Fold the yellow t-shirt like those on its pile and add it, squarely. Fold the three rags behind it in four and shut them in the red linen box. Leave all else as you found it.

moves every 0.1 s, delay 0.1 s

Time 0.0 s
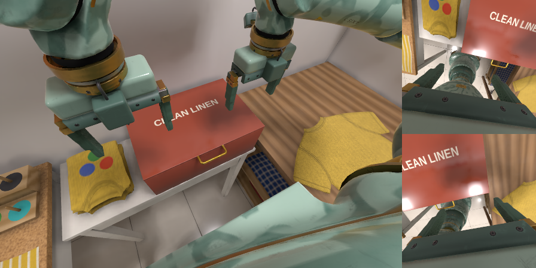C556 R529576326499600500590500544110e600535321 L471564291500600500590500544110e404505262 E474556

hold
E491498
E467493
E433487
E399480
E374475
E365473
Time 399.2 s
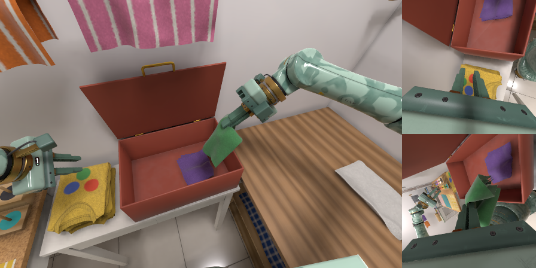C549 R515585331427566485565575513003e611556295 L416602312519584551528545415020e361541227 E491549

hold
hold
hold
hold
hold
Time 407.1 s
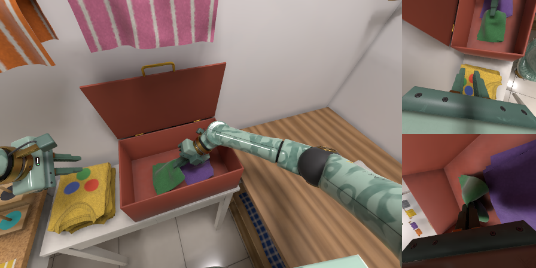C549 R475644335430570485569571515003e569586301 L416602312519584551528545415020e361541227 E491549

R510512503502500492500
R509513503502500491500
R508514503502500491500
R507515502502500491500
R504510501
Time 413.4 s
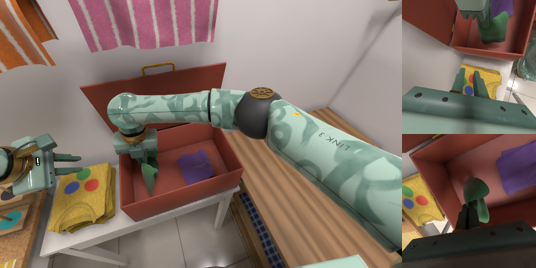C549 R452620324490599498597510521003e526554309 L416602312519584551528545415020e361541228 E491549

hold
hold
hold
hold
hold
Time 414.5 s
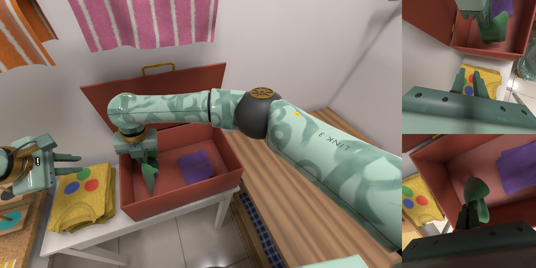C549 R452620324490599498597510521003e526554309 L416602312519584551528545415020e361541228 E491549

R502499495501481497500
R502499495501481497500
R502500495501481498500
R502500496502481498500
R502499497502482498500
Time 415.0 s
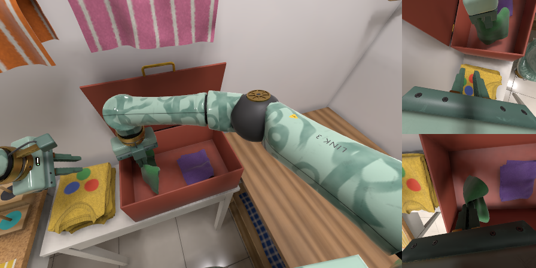C549 R452620322495600497585506553003e525555308 L416602312519584551528545415020e361541228 E491549

R501499496501482498500
R501499496501481498500
R500499497501481498500
R500499498501481498500
R501500498501481498500
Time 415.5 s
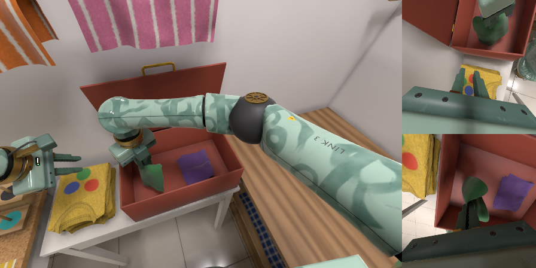C549 R453620321498600499565502576003e524555307 L416602312519584551528545415020e361541228 E491549

R501500498501481499500
R500500498500481500500
R500500498500482500500
R500500498500482500500
R500499498500481500500
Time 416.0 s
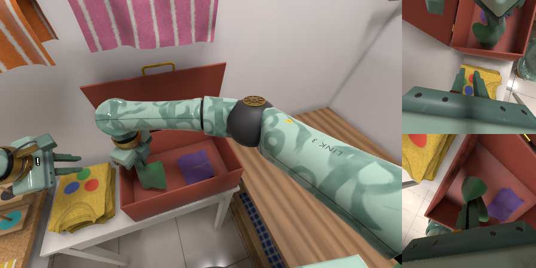C549 R453620320500600500532500595003e523557306 L416602312519584551528545415020e361541227 E491549

R499499498500481500500
R499500498500481500500
R499500498500481500500
R500499499500481500500
R500499499500481500500
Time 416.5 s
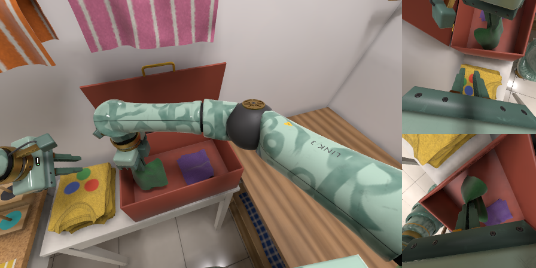C549 R452620319500600500502500600003e523558306 L416602312519584551528545415020e361541228 E491549

R500500499500481500500
R500500499500481500500
R500499499500481500500
R499499499500481501500
R499500499500481502500
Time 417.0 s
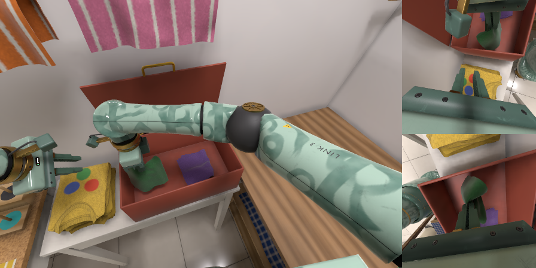C549 R452620319500600500464500593003e523560305 L416602312519584551528545415020e361541228 E491549

R500501500500482502500
R500501500499482502500
R500501499499481502500
R500501499500481502500
R500501499500483502500
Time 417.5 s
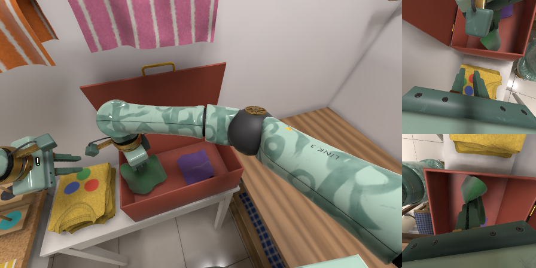C549 R452621319497600499435499576003e525562305 L416602312519584551528545415020e361541228 E491549

R499500499500489501500
hold
R500499500
hold
hold
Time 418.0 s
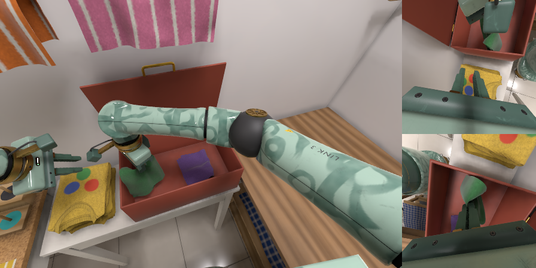C549 R451621319496600499426498567003e525563305 L416602312519584551528545415020e361541228 E491549

hold
hold
R501499499
hold
hold
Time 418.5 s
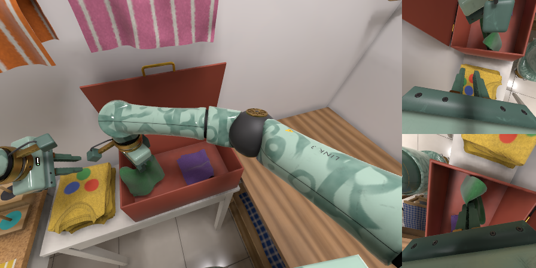C549 R452621318495600499426498567003e525563305 L416602312519584551528545415020e361541228 E491549

hold
hold
hold
R500501500501492502500e504500502
R500502501501485504500
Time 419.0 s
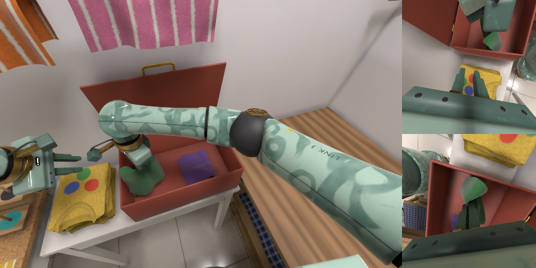C549 R452621318495600499425497566003e525563306 L416602312519584551528545415020e361541228 E491549

R501502501501482505500
R501502501501483505500
R500502500502482505500
R500502501502482505500
R500501501502482505500
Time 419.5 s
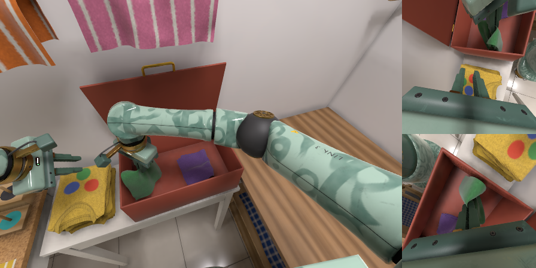C549 R452622319487599499409489539003e530566306 L416602312519584551528545415020e361541227 E491549

R500502500502483505500
R501502500502483505500
R500502500501482505500
R500502500501482504500
R501502500502482504500
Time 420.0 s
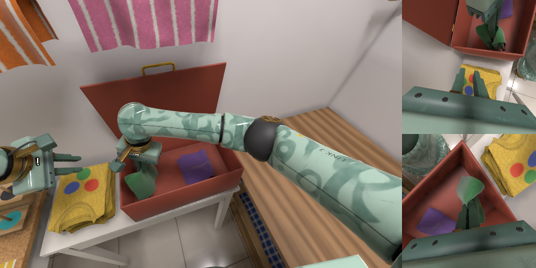C549 R452623319480598497403480512003e533569307 L416602312519584551528545415020e361541227 E491549

R501501500502483505500
R500501500501483505500
R500502500501482505500
R501502500501483505500
R501501500501490503500
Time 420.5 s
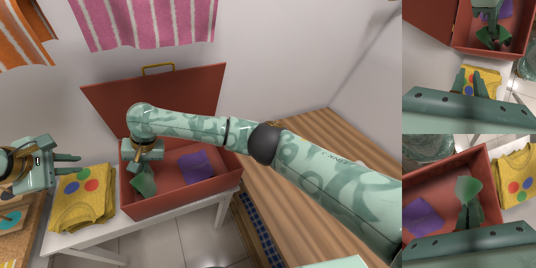C549 R452624320473596492407472477003e537573306 L416602312519584551528545415020e361541227 E491549

R500500500501496501500
hold
hold
hold
hold
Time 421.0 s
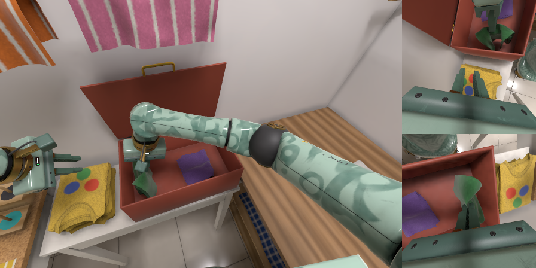C549 R452624320472596491409471471003e537573306 L416602312519584551528545415020e361541227 E491549

hold
hold
hold
hold
hold
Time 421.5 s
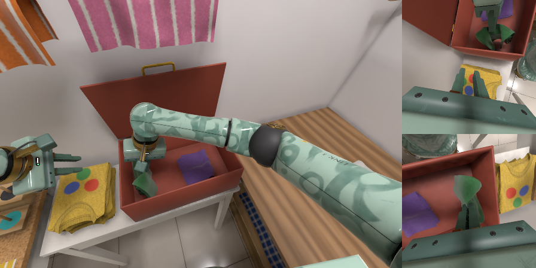C549 R452624320472596491409471471003e537573306 L416602312519584551528545415020e361541227 E491549

hold
hold
hold
hold
hold
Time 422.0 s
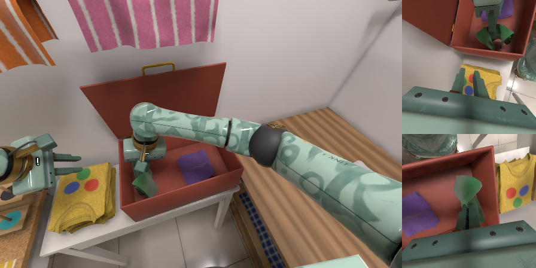C549 R452624320472596491409471471003e537573306 L416602312519584551528545415020e361541227 E491549

hold
R500505501498500506500
R499511502496500512500
R499513503495500515500
R500511503495500515500
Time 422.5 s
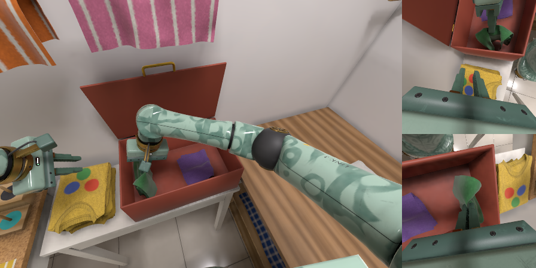C549 R451627320462592488413460472003e542579304 L416602312519584551528545415020e361541227 E491549

R503509504496500514500
R506508504496500513500
R510507505496500511500
R513507506497500510500
R514506506497500510500
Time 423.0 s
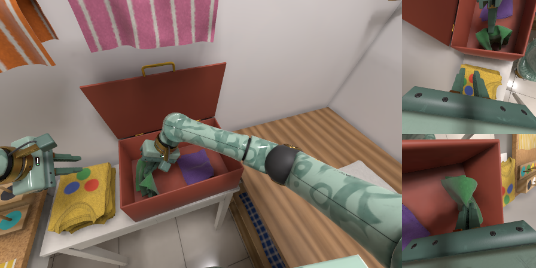C549 R454632323443580481424440476003e551587300 L416602312519584551528545415020e361541227 E491549

R515506505497500510500
R516506506497500509500
R515507505497500507500
R514508505498500504500
R514508505499500502500
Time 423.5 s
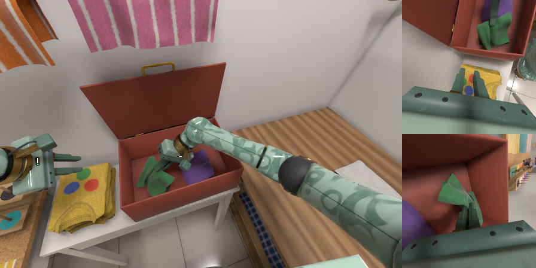C549 R462635326432569477434428479003e559592296 L416602312519584551528545415020e361541227 E491549

R514508505500500502500
R514509505500501502500
R515510505499501502500
R514509505
R514509505
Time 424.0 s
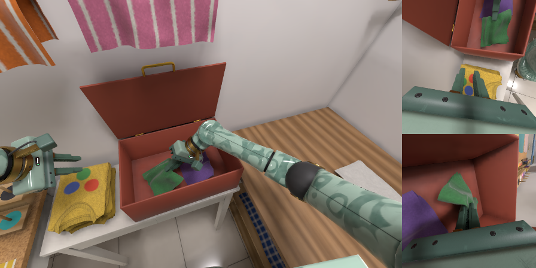C549 R470640329429567477436426480003e563594294 L416602312519584551528545415020e361541227 E491549

R514511505501500498500
R515511505501500496500
R514511505502499495500
R514512505502499494500
R514514504502500493500
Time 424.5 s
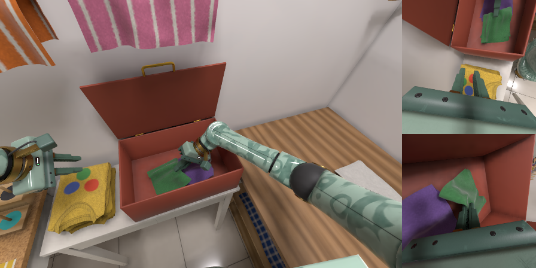C549 R477646332433571478432430478003e565594294 L416602312519584551528545415020e361541227 E491549

R513515504503500491500
R512515504504500490500
R508509503503500493500
hold
hold
